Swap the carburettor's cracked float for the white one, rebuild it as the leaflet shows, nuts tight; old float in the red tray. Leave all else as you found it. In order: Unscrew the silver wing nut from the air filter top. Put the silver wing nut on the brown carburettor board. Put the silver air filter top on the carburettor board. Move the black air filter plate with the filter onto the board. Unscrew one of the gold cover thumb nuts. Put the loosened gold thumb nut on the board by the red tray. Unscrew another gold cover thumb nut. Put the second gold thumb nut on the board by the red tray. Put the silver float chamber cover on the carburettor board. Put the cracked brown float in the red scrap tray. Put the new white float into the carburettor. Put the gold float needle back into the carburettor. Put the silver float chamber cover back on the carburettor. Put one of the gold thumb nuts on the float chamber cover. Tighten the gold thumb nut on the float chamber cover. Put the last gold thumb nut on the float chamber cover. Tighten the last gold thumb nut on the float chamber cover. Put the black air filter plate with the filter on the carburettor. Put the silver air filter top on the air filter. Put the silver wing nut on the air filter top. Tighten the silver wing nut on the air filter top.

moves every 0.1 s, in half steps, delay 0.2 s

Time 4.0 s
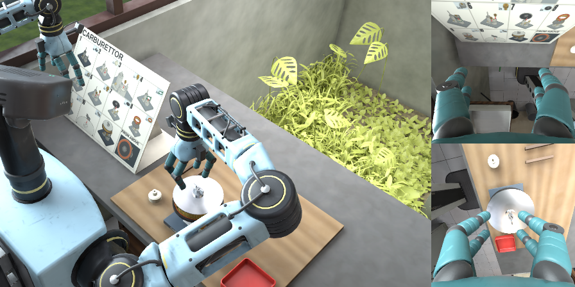C543 R492712444500600500594500533036t519475631i519527631m481527631r481473631e526655375 L399694520500600500572500431112t519566631i519434631m481434631r481566631e337659480

R516520497500546500500t500510498i500487497m500487497r500513497
R508510497502522500500t500501500i500497500m500497500r500503500
hold
Rt500496501i500504501m500504501r500496501
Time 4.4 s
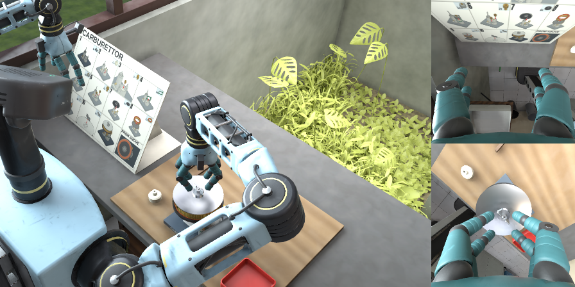C543 R495716444500600500600500506023t519480630i519520630m481520630r481480630e526655374 L399694520500600500572500431112t519566631i519434631m481434631r481566631e337659480

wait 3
R499498496
hold
hold
R499498496
hold
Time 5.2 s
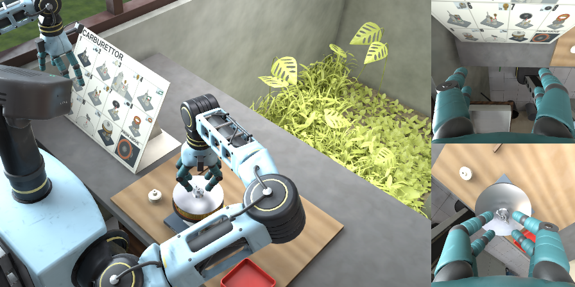C543 R495716443500600500600500506029t519477631i519523631m481523631r481477631e527655374 L399694520500600500572500431112t519566631i519434631m481434631r481566631e337659480

hold
R501492494494484499500
R503486491488464498500
R506486489479434493500
R510490486472408489500e482496536
R512498486469392483500e478494540
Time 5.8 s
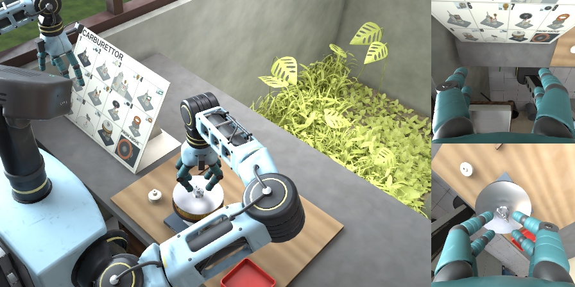C543 R495714443501600496598500518029t519477631i519523631m481523631r481477631e526655376 L399694520500600500572500431112t519566631i519434631m481434631r481566631e337659480

R514506487470388479500e476492539
R515514491473388474500
R513520494479394471500
R510524496486420476500
